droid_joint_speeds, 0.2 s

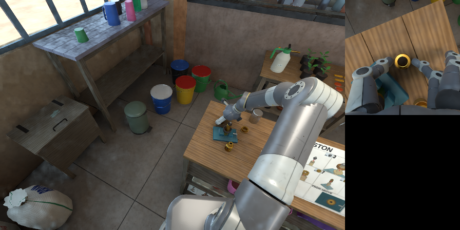R joints 35 59 24 88 -9 29 17, 712 -121 874, 28 25 -93, 67 -74 1, 49, tips 0 -37 176, 30 111 168, 0 35 178, -30 111 168. Torso joints 859. Base. Head 4 50. Camera 17 162 1724, 64 4 -77, 7 -100 0

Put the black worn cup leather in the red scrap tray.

[0.00, 0.00, 0.00, 0.00, 0.00, 0.00, 0.00, 0.67, 0.000, 0.000, 0.000, 0.000, 0.029, -0.021, 0.000, 0.000, 0.000, 0.000, 0.033, -0.025, 0.000, 0.000, 0.000, 0.00, 0.00, 0.00]
